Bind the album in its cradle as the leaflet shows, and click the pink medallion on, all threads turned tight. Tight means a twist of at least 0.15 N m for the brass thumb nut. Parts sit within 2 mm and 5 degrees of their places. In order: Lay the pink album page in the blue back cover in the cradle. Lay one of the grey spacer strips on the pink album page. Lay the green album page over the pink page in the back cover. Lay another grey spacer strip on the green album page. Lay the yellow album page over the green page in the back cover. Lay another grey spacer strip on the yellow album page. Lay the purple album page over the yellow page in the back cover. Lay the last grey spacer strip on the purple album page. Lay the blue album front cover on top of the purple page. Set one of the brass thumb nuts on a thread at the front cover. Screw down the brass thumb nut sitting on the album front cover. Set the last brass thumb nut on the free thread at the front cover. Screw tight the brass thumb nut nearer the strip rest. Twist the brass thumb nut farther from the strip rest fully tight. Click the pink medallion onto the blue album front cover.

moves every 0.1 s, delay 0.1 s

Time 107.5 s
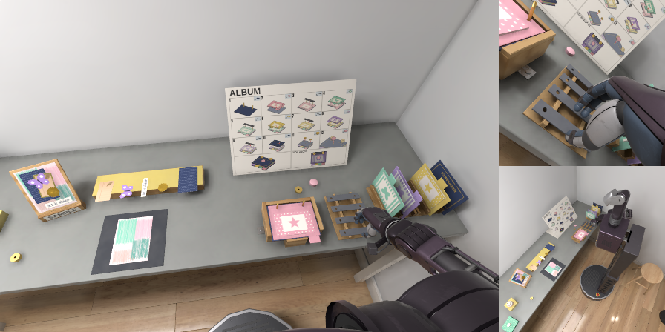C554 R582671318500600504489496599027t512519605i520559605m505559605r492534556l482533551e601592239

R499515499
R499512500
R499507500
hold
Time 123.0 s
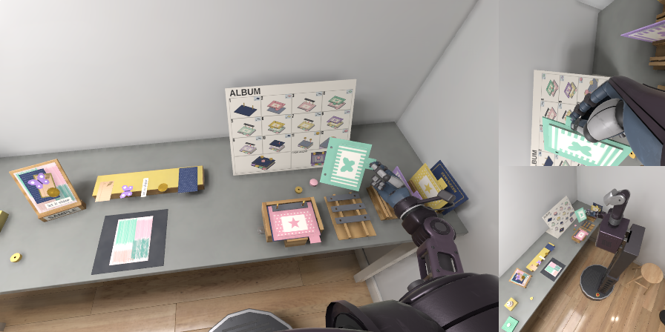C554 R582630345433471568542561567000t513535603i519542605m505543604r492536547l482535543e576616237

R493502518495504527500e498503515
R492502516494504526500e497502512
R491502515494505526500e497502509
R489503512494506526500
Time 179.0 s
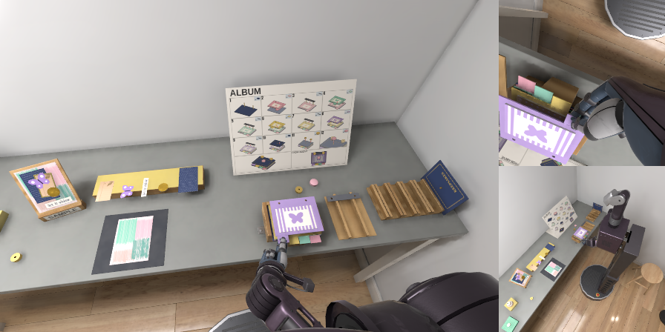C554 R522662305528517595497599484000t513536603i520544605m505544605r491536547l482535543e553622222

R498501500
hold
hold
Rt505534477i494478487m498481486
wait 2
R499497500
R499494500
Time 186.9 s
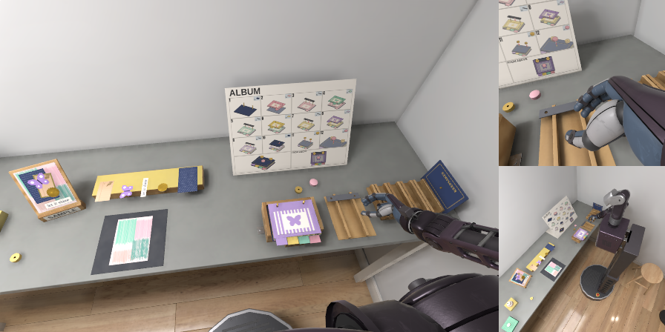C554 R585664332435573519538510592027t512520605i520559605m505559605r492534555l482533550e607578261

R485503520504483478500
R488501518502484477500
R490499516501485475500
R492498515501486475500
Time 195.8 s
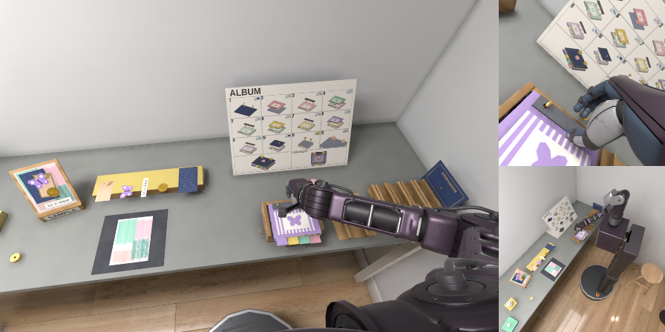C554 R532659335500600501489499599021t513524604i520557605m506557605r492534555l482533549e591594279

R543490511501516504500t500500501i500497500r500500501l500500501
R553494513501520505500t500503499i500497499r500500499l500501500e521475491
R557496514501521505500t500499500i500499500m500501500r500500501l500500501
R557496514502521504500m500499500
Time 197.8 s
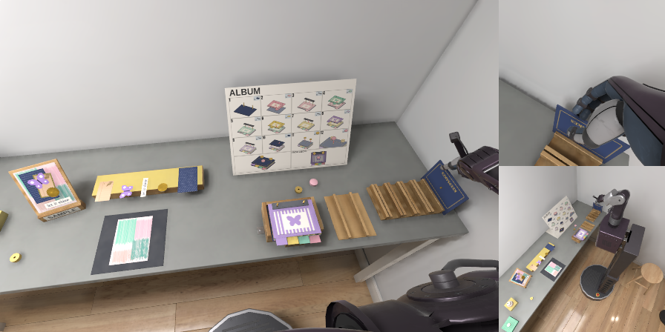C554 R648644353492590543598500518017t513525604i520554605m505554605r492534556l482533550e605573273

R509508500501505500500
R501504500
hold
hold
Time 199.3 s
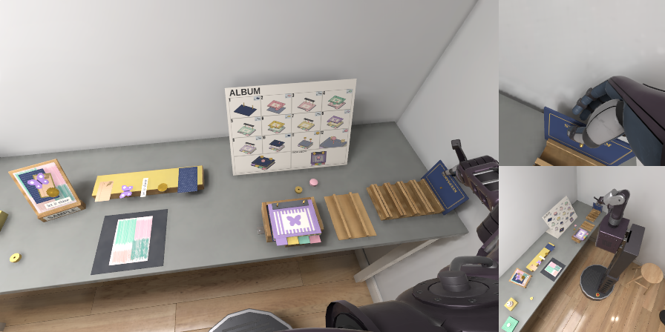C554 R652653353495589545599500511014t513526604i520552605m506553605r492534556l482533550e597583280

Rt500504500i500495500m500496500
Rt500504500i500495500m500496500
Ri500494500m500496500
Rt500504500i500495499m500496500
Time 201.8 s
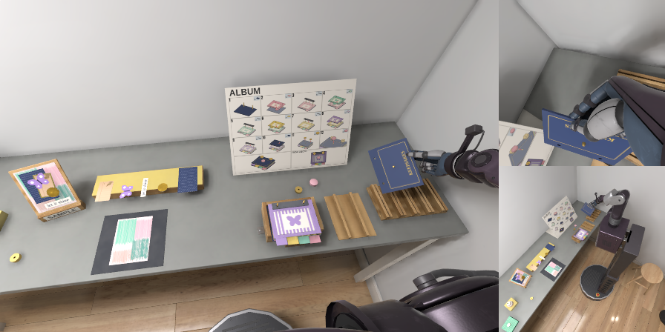C554 R613635358434545561572561532000t512534604i520542605m506544604r492535547l482535543e609568267

R474487500517509521500
R476486500517511520500
R475487496515514519500
R470490492513516519500
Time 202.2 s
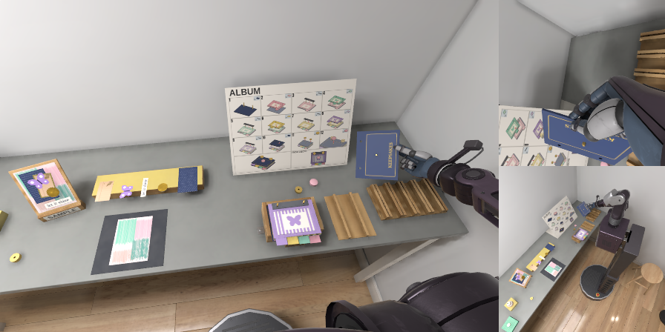C554 R602629359435508575556572541000t512534604i520542605m506544604r491535547l482535543e607580256

R465496485510517519500
R461501478506519518500
R457506470502520517500
R455510465498520516500e485521476
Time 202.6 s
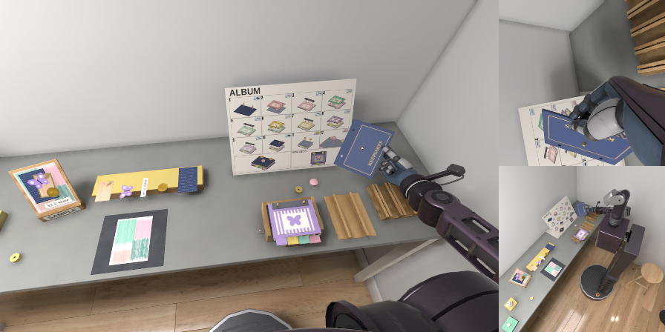C554 R590627354457482589546580539000t512534604i520542605m506544604r491535547l482535543e603590245

R455514463495519515500
R457516463492518513500
R458518462491517512500t508537475r500501499
R459519462490516511500
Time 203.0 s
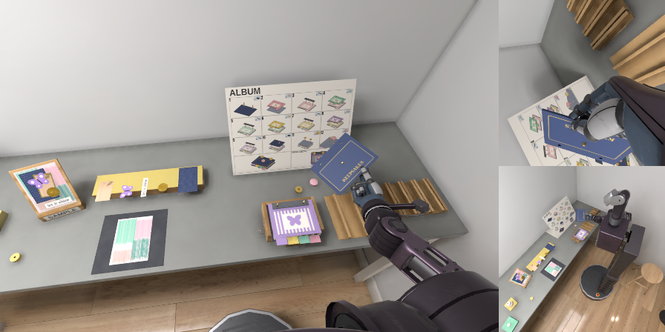C554 R573632339488482598536591521000t512534604i520542605m506544604r491535547l482535543e596599236

R460519462489515511500
R460519462488515511500
R460519463489515511500e450526476
R461520464489515510500e444523474
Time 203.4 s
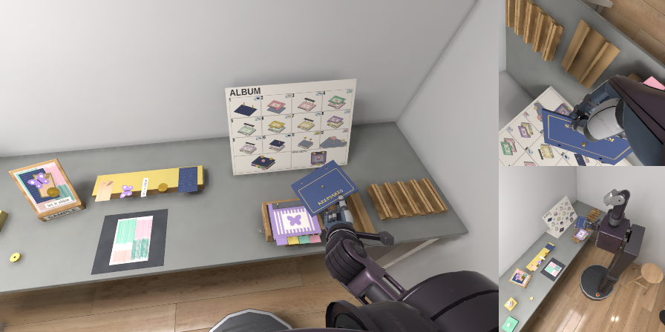C554 R557641323512498599523597499000t512534604i520542605m506544604r491536547l482535543e581611227

R462520466489514510500e443517474
R466519471490513509500e452511481
R475517481493509506500
R486513493497505503500
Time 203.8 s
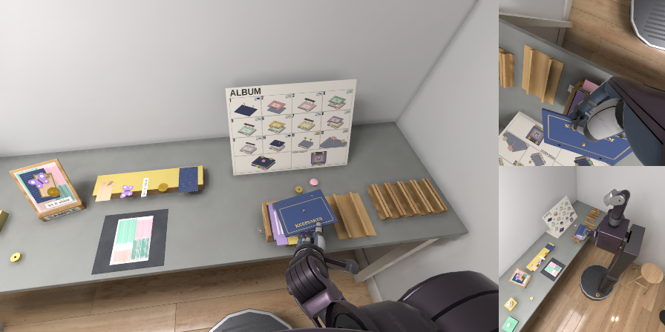C554 R542649309531516594507598481000t512534604i520542605m506544604r491536547l482535543e558619217

R494508500499502502500
hold
hold
hold
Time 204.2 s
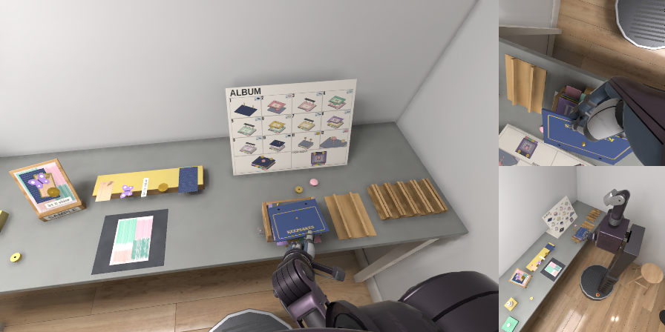C554 R539653307535520592502598478000t512534604i520542605m506544604r491536547l482535543e553620217

hold
hold
R500500501
hold
R500500501
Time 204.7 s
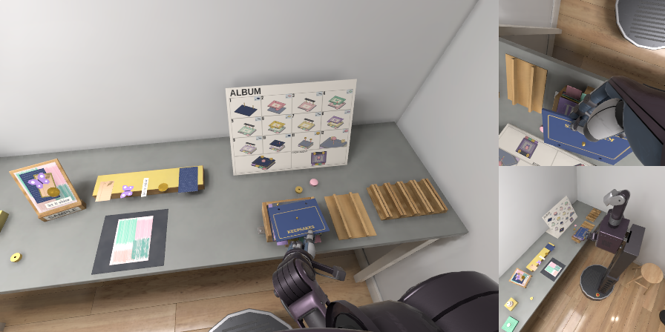C554 R539653307535520592502598478000t512534604i520542605m506544604r491536547l482535543e554620217

R499500501
hold
hold
R498499506498503504500
R497499511496505508500
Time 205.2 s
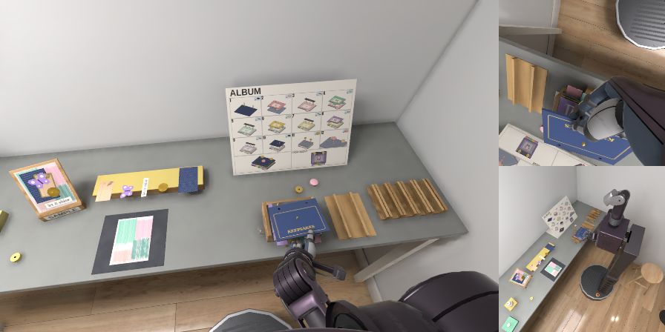C554 R539653307535520591502598478000t512534604i520542605m506544604r491536547l482535543e554620217

R497502513497504508500t509537475i493478487
R498506511498502505500
R498505506499501502500
hold
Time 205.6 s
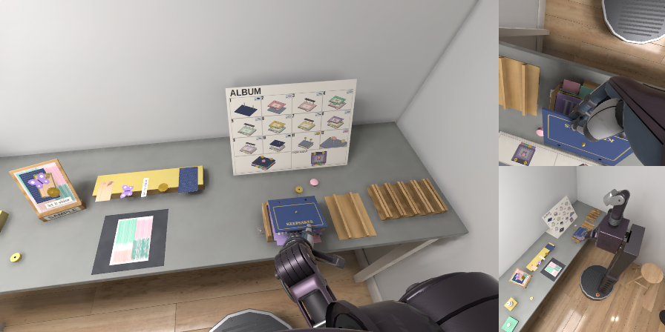C554 R539655312537527589491596474000t513534604i520542605m506544604r491536547l482535543e552622222

R499500500
hold
hold
R499503500
R499506500
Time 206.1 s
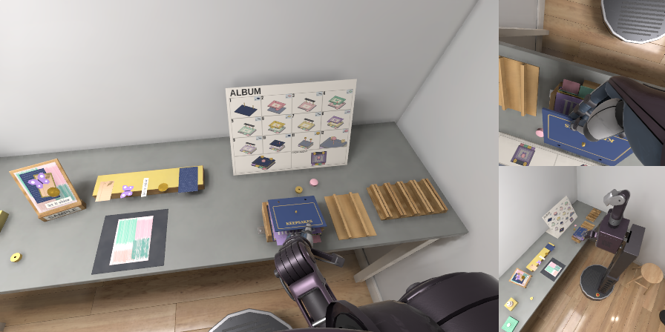C554 R539655312538527589491596474000t513534604i520542605m506544604r491536547l482535543e551623222

R498507500
R498506500
R498504500
hold
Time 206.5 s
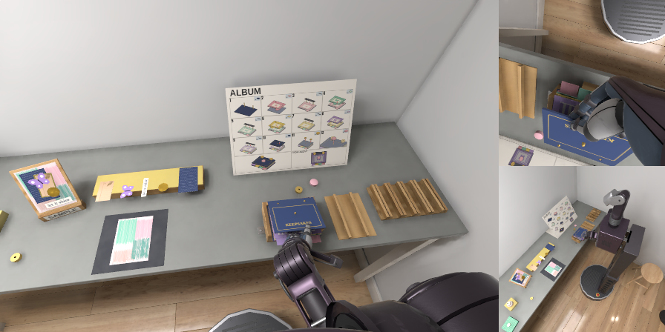C554 R539657312538527589491596474000t513534604i520542605m506544604r491536547l482535543e551623222

hold
R500501499
R500501500
R500501501
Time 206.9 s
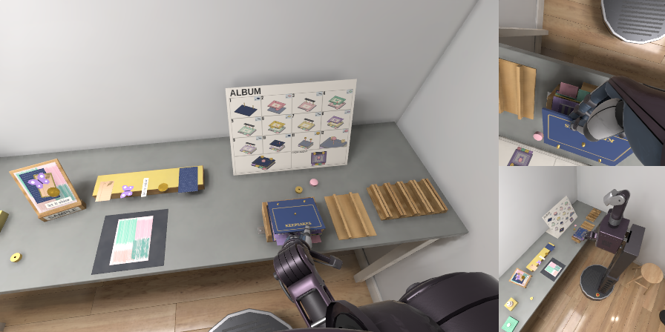C554 R539658312538527589491596474000t513534604i520542605m506544604r491536547l482535543e551623222

R499501502
hold
R498500500
hold
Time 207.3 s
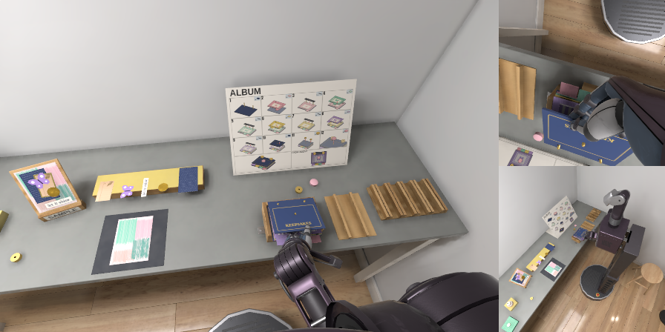C554 R539659312538527589491596474000t513534604i520542605m506544604r491536547l482535543e551623222

R499501500
R499501500
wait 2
R499499500t504521491i497488495m499490495
R499498500t500501500i500499500m500499500
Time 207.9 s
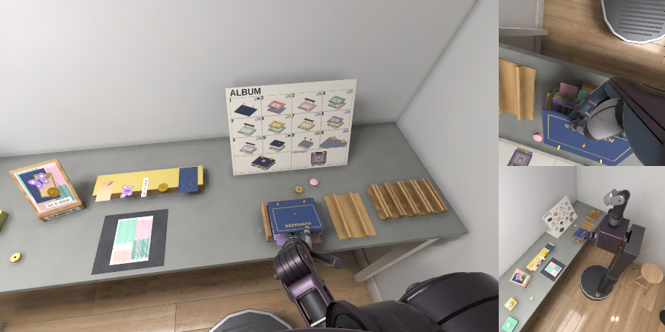C554 R539659312538527589491596474000t513534604i520542605m506544604r491536547l482535543e551623222

R499498500t500498500i499502500m500502500
R499498499t500497499i498505500m498504499
R499498497t500495499i499510499m499507499r500500501l500500501
R499499493t500495499i500507498m499506500r500498505l500500503
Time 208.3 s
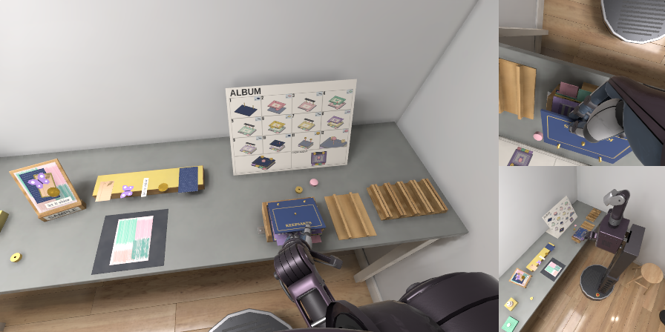C554 R539658312538527589491596474002t513530604i520543606m506546605r491536547l482535543e551623222

R500500490t500497500i500509498r500499504l500499503
R501500487t500499501i500504500m500501501r500498504l501498504
R504499486500499498500i500502501r500499504l500499503
R509498488501497495500i500499501r500499504
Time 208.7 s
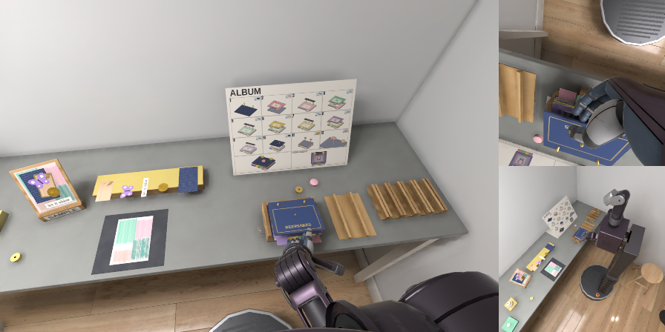C554 R539658308538527589491596474013t513526604i520553605m505552605r492534551l482534546e552621218

R523496497502493488500r500501503
R537494507503489481500r500500502l500500501e537490504
R545493515503486477500r500500501
R547492518503485475500
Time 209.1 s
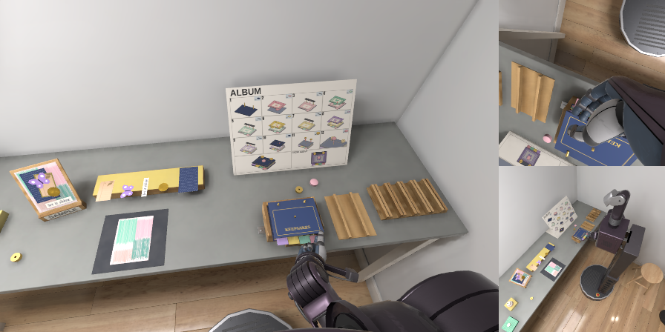C554 R549656306533519592509597477013t513527605i520552606m506551605r492534555l481534548e561617216

R547491520503484474500l501499501
R547491520503484475500
R546491520503485475500
R546491521503485475500
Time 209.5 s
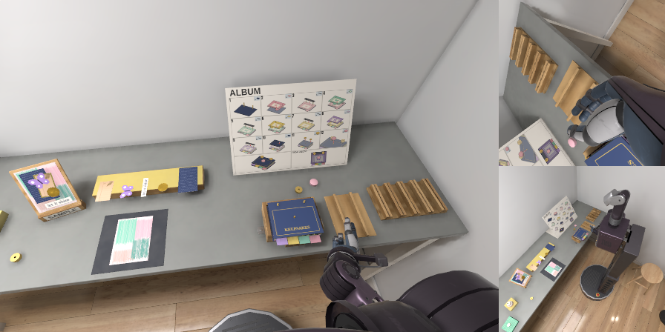C554 R568652314515506599547587487012t513527605i520552606m506551605r492534555l482533549e579610221

R542491521503484476500e533476516
R538492520502482477500
R532493520502481477500
R526494519501480479500
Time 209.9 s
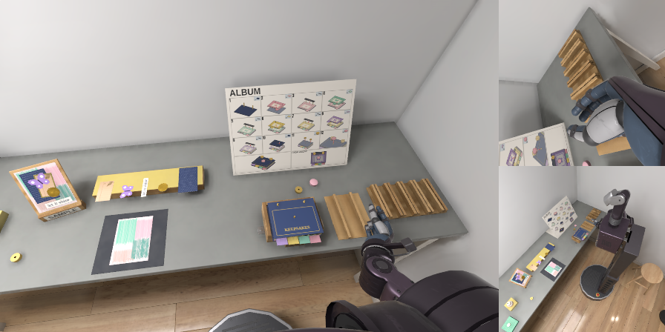C554 R585649322492501600575566505012t513527605i520552606m506551605r492534555l482533550e592601227

R519495518501478480500
R512496518500477482500
R503497517500476484500e515485521
R495498517499474486500e515483526
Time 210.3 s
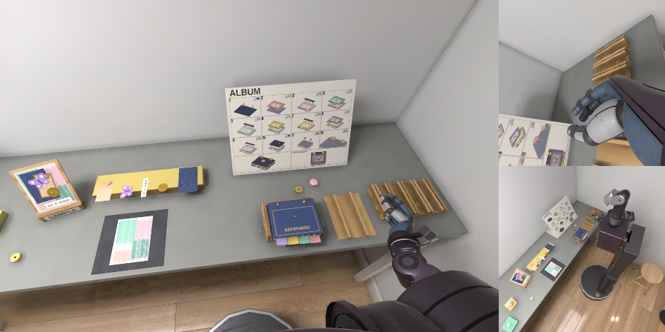C554 R593647330463506593585542532012t513527605i520552606m506551605r492534555l482533550e599594233

R485501516498473487500e514482531
R478502514497473489500
R469503513496471491500
R463503511494471493500
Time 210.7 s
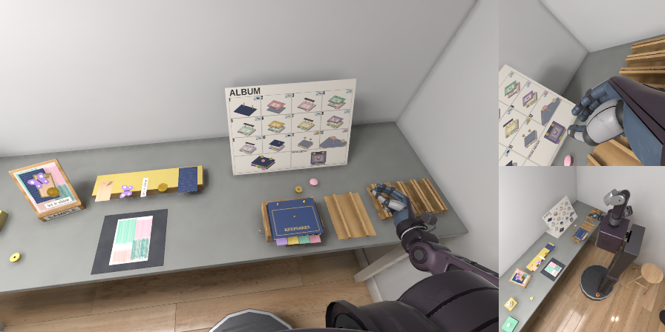C554 R587647336433517572574528561012t513527605i520552606m506551605r492534555l482533550e605587245

R459504510493472492500
R456504508493472491500
R455503506494472489500
R456502504495474487500
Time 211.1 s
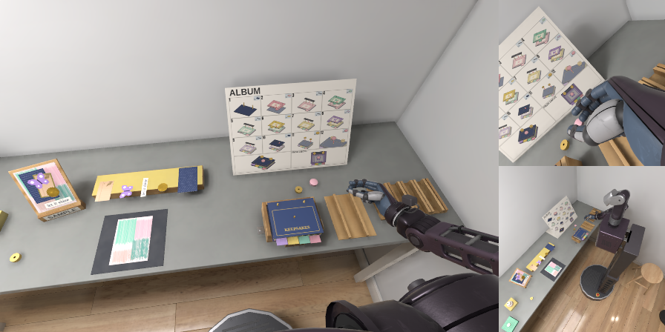C554 R570650339413531538547528584012t513527605i520552606m506551605r492534555l482533550e606581260

R456501502496475484500
R458500499497477482500
R464498497499481481500
R469497495500484481500
